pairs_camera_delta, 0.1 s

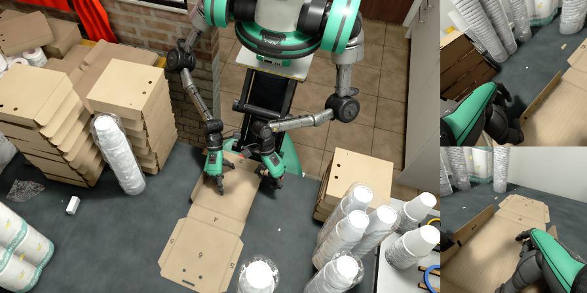R 27 132 1331, 41 63 66, -36 77 -52, 76, tips 18 -17 121, 15 105 123, 7 44 74, -10 40 66, -22 39 59. L 169 133 1281, -21 60 77, -74 -61 28, 24, tips 16 -20 107, 16 -74 107, 6 -43 74, -10 -40 66, -22 -39 60. Base. Camera 1192, -2 -55 -83

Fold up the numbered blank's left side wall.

R: position x=+1 y=+8 z=+18 rotation rx=+0.9 ry=-0.2 rz=+0.5 grip=-15 thumb thumb_x=-6 thumb_y=+11 thumb_z=+2 index index_x=-1 index_y=-14 index_z=+3 middle middle_x=+0 middle_y=+0 middle_z=+0 ring ring_x=+0 ring_y=+0 ring_z=+0 little little_x=+0 little_y=+0 little_z=+0 | L: position x=+38 y=-12 z=+23 rotation rx=-0.6 ry=+1.4 rz=-1.0 grip=+1 thumb thumb_x=+0 thumb_y=+0 thumb_z=+0 index index_x=+0 index_y=+0 index_z=+0 middle middle_x=+0 middle_y=+0 middle_z=+0 ring ring_x=+0 ring_y=+0 ring_z=-1 little little_x=+0 little_y=+0 little_z=+0 | base forward=+0 left=+0 turn_left=+0.0
